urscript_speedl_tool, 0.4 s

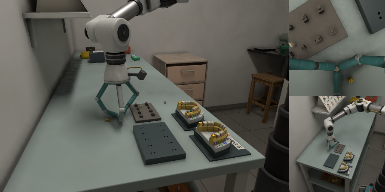R -86 327 608, 0 100 0, -72 0 -70, 7, tips 0 -9 166, 9 5 167, -10 6 167. Base. Camera 311, 0 36 93, 100 1 0

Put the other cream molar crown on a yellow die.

speedl(in_tool([0.000, -0.002, -0.043, 0.00, 0.00, 0.00]), a=5)
rq_move(255)
set_thumb([0.000, 0.000, 0.000])
set_index([0.000, 0.000, 0.000])
set_middle([0.000, 0.000, 0.000])
set_base([0.000, 0.000, 0.000])
